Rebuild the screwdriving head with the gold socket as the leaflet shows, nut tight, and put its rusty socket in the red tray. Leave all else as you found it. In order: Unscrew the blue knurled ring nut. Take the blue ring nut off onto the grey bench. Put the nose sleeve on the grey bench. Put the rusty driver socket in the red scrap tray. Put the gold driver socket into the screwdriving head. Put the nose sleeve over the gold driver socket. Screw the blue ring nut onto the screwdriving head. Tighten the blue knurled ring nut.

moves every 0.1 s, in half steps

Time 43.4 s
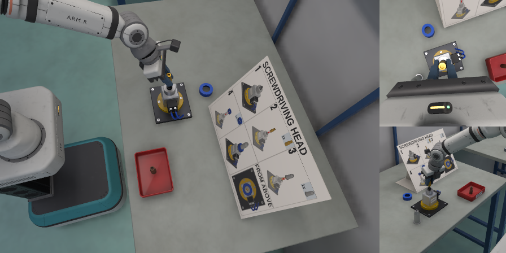C566 R493665364539592499498500400018e394564335

R499516498
R499510498500496500500
R500508500500492500500
R500510500500492500500
R500510500500492500500
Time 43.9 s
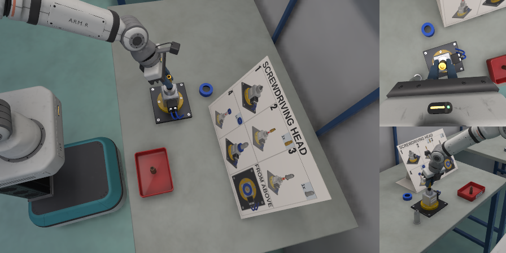C566 R493667364540592501501500400018e395564335

hold
hold
hold
R501508502500484503500
R501508502500468503500
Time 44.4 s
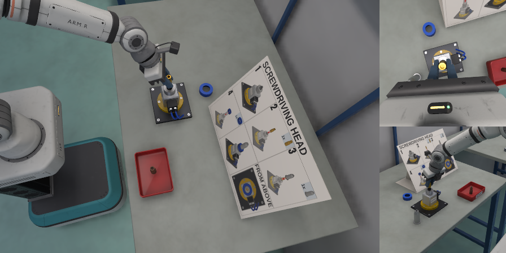C566 R493667364540592502504500400018e395564334

R500508503501462502500
R500508503500462500500
R500508503500462500500
R500510503500464500500
R500510503501470502500
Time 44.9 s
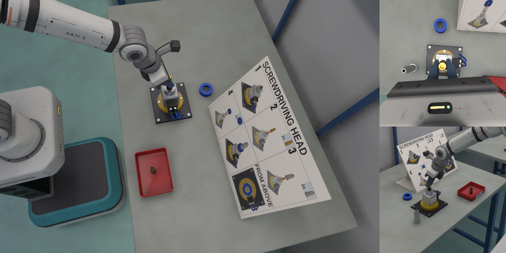C566 R493667364537592515537500407018e395564332

R500508503500474503500
R500508503498480501500
R500506503500486500500
hold
hold
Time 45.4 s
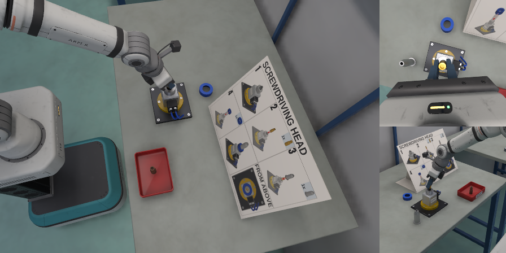C566 R493668364534592521553500415018e396564331

R498498501500498500500
hold
hold
R498504501500504500500
R498508501500506500500
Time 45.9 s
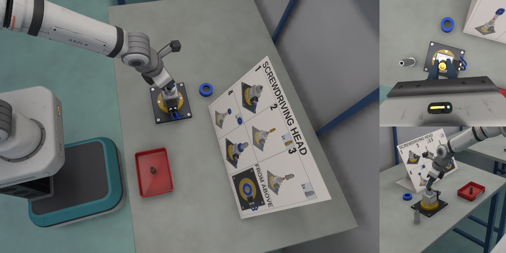C566 R493668364534592521553500415018e396564331

R500510500
R500508500500500500518
hold
hold
R501502502
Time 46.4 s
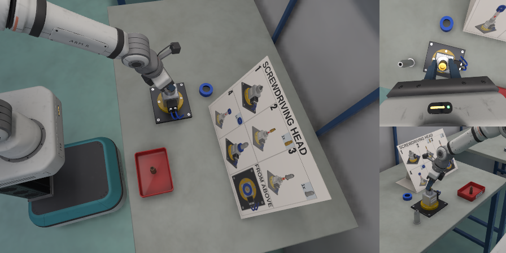C566 R493670364534592520552500414028e397565332

hold
hold
hold
hold
R494478495
R487456492500500500522
